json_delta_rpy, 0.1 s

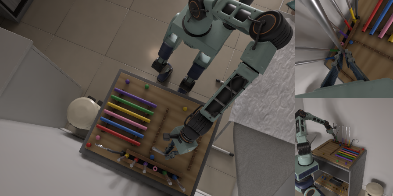R 633 255 166, 53 -1 -85, -49 -82 -30, 10. Base. Camera 647 159 1100, -17 -14 -97, -60 80 -1

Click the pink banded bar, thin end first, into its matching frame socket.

{"arm": {"position": {"x": 13.1, "y": -0.7, "z": -0.2}, "rotation": {"roll": -4.3, "pitch": -4.6, "yaw": 2.0}, "grip": 0.00}}
